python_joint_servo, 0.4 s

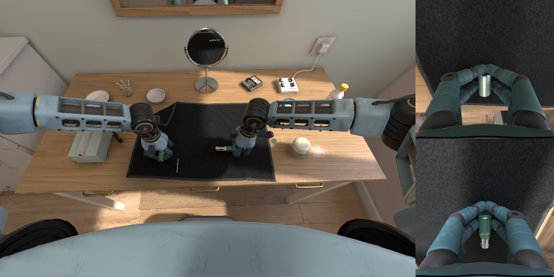R joints 77 40 -108 105 -106 64 70, 414 -123 20, 0 7 -100, -100 0 0, 0, tips 19 -3 132, 19 7 133, -19 17 131, -19 -16 131. L joints 89 45 -122 111 -104 59 -20, 394 179 21, -1 0 -100, 0 -100 0, 0, tips 19 8 127, 19 -4 126, -19 -17 130, -19 17 131. Torso joints 684. Base. Head 0 60. Camera 120 0 617, 49 0 -87, 0 -100 0
right.servo_j([1.348, 0.693, -1.886, 1.829, -1.854, 1.116, 1.217])
right.gripper.move(0.000)
right.move_thumb(0.019, -0.003, 0.132)
right.move_index(0.019, 0.007, 0.133)
right.move_middle(-0.019, 0.017, 0.131)
right.move_ring(-0.019, -0.016, 0.131)
left.servo_j([1.547, 0.786, -2.136, 1.938, -1.815, 1.038, -0.354])
left.gripper.move(0.000)
left.move_thumb(0.019, 0.008, 0.127)
left.move_index(0.019, -0.004, 0.126)
left.move_middle(-0.019, -0.017, 0.130)
left.move_ring(-0.019, 0.017, 0.131)
torso.move(0.684)
base.move(0.000, 0.000, 0.000)
head.move(-0.001, 1.051)

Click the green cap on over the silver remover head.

right.servo_j([1.347, 0.693, -1.886, 1.828, -1.855, 1.113, 1.216])
right.move_thumb(0.019, 0.013, 0.123)
right.move_index(0.019, -0.020, 0.117)
right.move_middle(-0.019, -0.008, 0.120)
right.move_ring(-0.019, 0.009, 0.120)
left.gripper.move(0.011)
left.move_thumb(0.019, 0.013, 0.129)
left.move_index(0.019, -0.010, 0.128)
left.move_middle(-0.019, -0.009, 0.128)
left.move_ring(-0.019, 0.009, 0.128)
head.move(-0.002, 1.051)
